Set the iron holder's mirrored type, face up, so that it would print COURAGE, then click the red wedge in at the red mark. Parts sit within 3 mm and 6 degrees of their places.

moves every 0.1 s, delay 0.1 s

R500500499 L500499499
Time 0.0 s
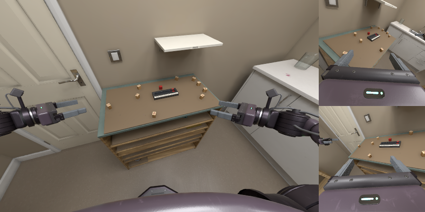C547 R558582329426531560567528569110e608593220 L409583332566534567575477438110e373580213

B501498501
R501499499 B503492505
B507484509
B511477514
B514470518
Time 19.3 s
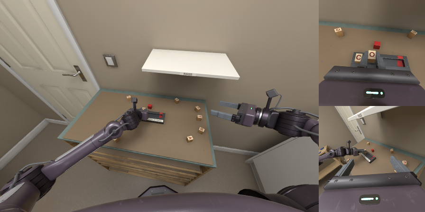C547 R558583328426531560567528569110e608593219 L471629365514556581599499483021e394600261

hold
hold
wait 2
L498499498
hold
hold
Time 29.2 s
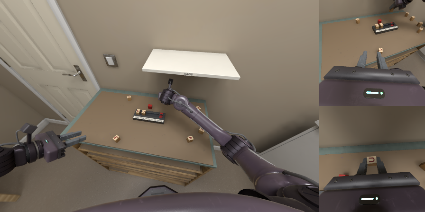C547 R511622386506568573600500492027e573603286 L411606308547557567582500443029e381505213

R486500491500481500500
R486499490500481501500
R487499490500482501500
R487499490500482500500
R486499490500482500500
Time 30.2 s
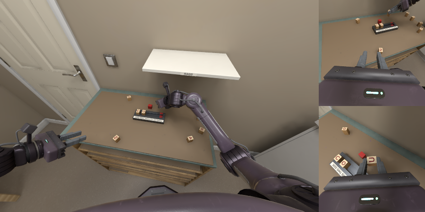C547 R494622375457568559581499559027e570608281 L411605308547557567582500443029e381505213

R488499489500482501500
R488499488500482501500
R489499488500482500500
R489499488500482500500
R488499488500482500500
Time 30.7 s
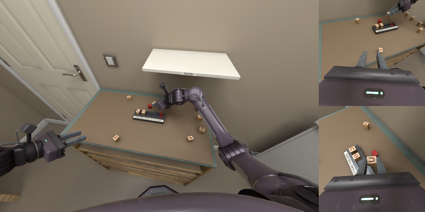C547 R487622369439568541556500583027e570604286 L411605308547557567582500443029e381505213

R488499487500481500500
R488499487500482500500e501483517
R489500488500483500500e504480518
R491504490500485500500e502483515
R492513494500490500500e500489509
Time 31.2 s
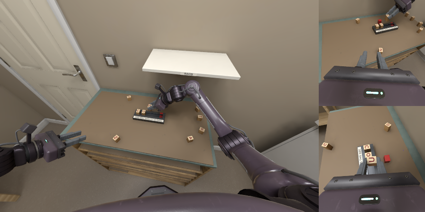C547 R480622363429568518524500597027e570596294 L411605308547557567582500443029e381505213

R493518497500495500500e499494505
R496515499
R498508500
R500503498
R501500498
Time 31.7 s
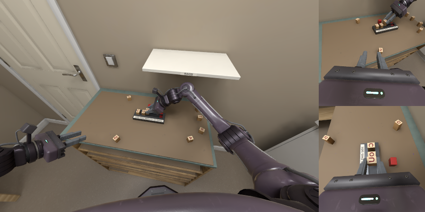C547 R477629362428569512517500599027e570595295 L411605307547557567582500443029e381505213

R501499499
hold
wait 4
R500501500
R499504500500501500500
R499507500
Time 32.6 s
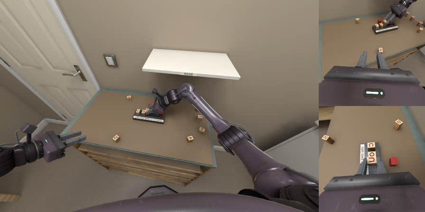C547 R476630362428569513517500598027e569595295 L411605308547557567582500443029e381505213

R500508499
R500507499
R499505499
R496503500
R493501500
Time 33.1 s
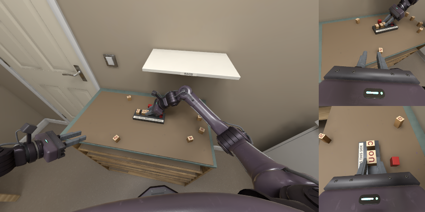C547 R475634363428569513518500598027e568596295 L411605308547557567582500443029e381505213

R491500501
R491500501
R495500500
hold
hold
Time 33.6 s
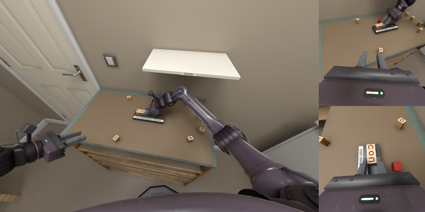C547 R471635363429569513518500598027e566596296 L411605308547557567582500443029e381505213

hold
R500499499500500501510
R500499499500500501509
hold
hold
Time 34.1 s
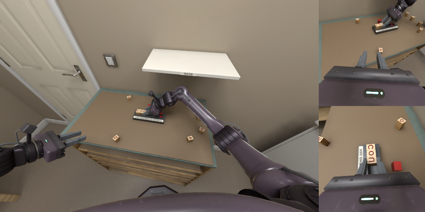C547 R471635363428568513518500598031e566596296 L411605308547557567582500443029e381505213

hold
hold
R502497499
R504484499500501500500
R506472498500503500507
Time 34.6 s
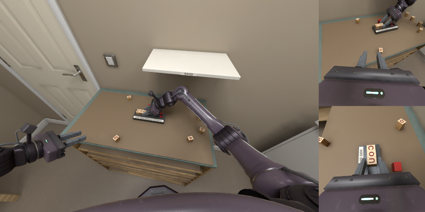C547 R471632363428568513519500598036e566595296 L411605307547557567582500443029e381505213

R514477495500509500500
R523489491500515500500
R528496491500517500500
R529498491500518500500e522515475
R528500491500518501500e520514474
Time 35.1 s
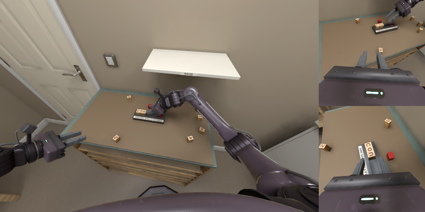C547 R483625360435568532544500590043e578601286 L411605308547557567582500443029e381504213

R527500491500518501500e520510475
R528500491500518500500e519507476
R529500491500517500500e518505477
R529499491500518500500
R529500490500518500500
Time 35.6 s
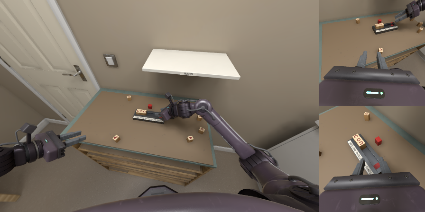C547 R498625355449568553572501569043e589605272 L411605308547557567582500443029e381505213

R529500491500518500500
R529500491500518500500
R529500490500518500500
R529500489500518500500e511499480
R529500489500518500500e511499481
